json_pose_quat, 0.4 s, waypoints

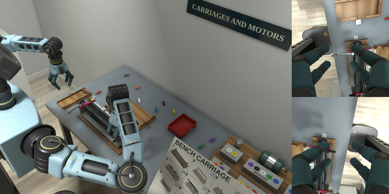R 364 -230 231, 0 0 -100, -99 -14 0, 40, tips 19 -28 131, 19 28 131, -19 28 131, -19 -27 131. L 362 231 229, 0 0 -100, 99 -13 0, 40, tips 19 28 131, 19 -28 131, -19 -28 131, -19 28 131. Base. Camera -55 -773 1039, 54 52 -66, 71 -70 3
{"right": {"position": [0.364, -0.230, 0.231], "rotation": [0.002, 0.756, -0.654, -0.001], "gripper": 0.040, "thumb": [0.019, -0.028, 0.131], "index": [0.019, 0.028, 0.131], "middle": [-0.019, 0.028, 0.131], "ring": [-0.019, -0.027, 0.131]}, "left": {"position": [0.362, 0.231, 0.229], "rotation": [0.002, 0.751, 0.660, 0.001], "gripper": 0.040, "thumb": [0.019, 0.028, 0.131], "index": [0.019, -0.028, 0.131], "middle": [-0.019, -0.028, 0.131], "ring": [-0.019, 0.028, 0.131]}, "base": [0.000, 0.000, 0.000]}

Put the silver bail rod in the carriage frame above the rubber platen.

{"done": true}
